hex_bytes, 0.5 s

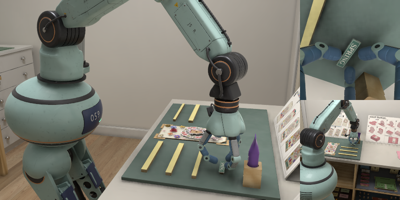R 182 417 763, 0 100 -1, 96 -1 -28, 29, tips 0 -23 133, 19 11 133, -19 11 133. Base. Camera 446, -1 30 95, 100 2 0

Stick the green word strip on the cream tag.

8017FE86D800800800CC7800800800800800800800800800800800800
